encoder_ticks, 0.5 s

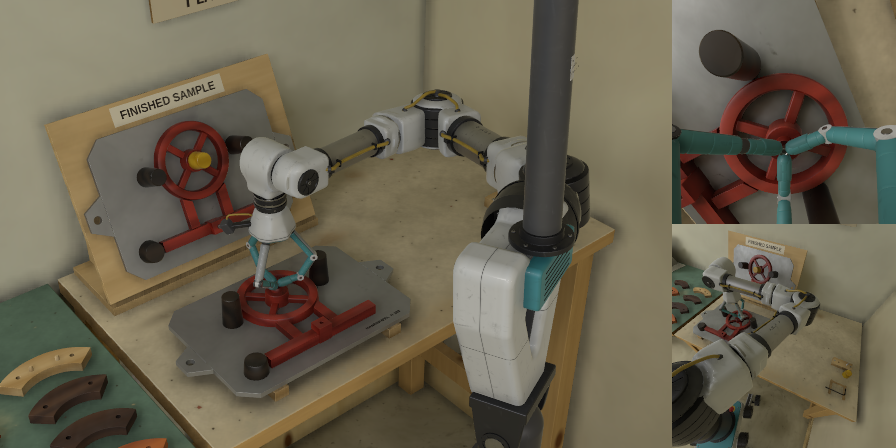R joints 84 40 -84 119 84 -94 156, 520 -105 47, 0 -1 -100, 21 -98 1, 5, tips 0 -9 167, 8 4 167, -7 5 167. Torso joints 335. Base. Camera -320 1039 1141, 44 -71 -55, -86 -51 -2
3005,2507,1095,3401,3005,976,3823,5,0,-9,167,8,4,167,-7,5,167,335,0,0,2048

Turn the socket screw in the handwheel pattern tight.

3018,2509,1081,3402,3010,988,3561,9,0,-11,167,10,6,167,-10,6,167,334,0,0,2048
